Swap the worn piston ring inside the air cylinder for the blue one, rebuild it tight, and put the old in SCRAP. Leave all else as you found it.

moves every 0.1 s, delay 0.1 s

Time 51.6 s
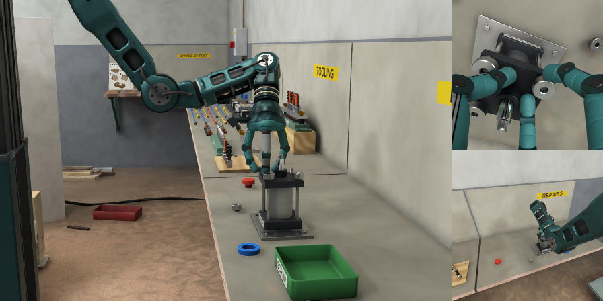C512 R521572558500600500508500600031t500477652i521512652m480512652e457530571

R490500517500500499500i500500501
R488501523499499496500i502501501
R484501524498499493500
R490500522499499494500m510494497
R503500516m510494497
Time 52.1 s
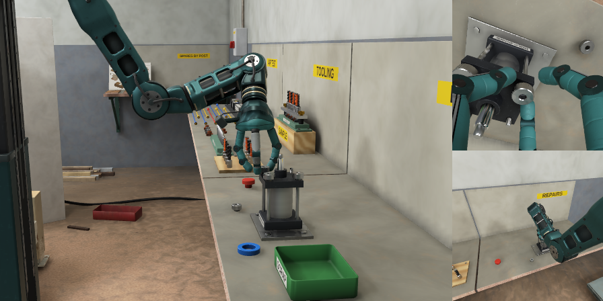C512 R516573566508600498508502600033t500477652i520512653m476514654e450534574

R516500507501500504500m503498499
R523501500502500510500m499500500
R527500498502500507500
R532499499501499501500t500501500
R521501497t500509498
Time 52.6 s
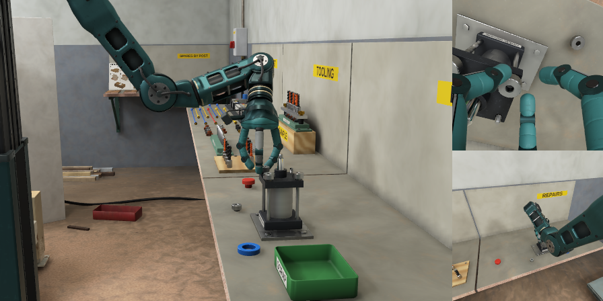C512 R523572567500600499509501600036t500468655i520512653m480512652e462526575

R506501490t500510497
R497499484t500504499
R494498482t500500499
R492499481t500498501
R490500482t500498501i494497498
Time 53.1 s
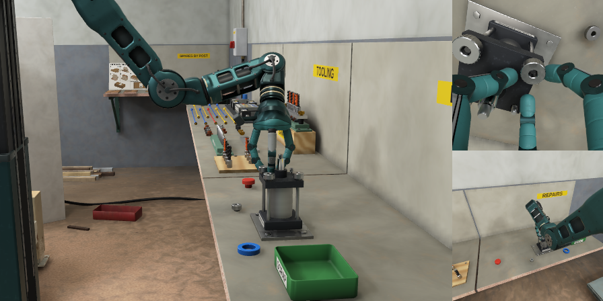C512 R525572563500600500508500600035t500478652i527516654m480512652e462527572

R488501485i492495497
R486501492i492495497
R486500506i497498499
R488500517499500499500i500500501
R488500523499499495500
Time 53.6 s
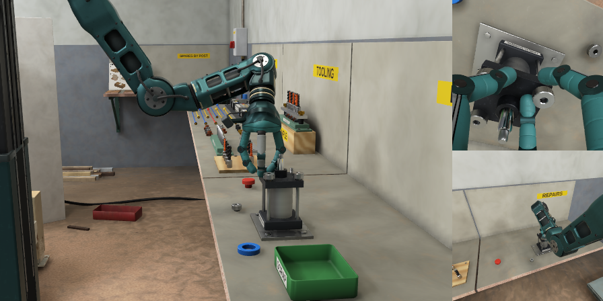C512 R519572559501600499509501600032t500477653i519511652m476514653e456531572

R485501524499499493500
R491501522499499494500i501500500m510494497
R503500517500500498500m511494497
R515500508501500504500m504498499
R523501500502500509500m500500501
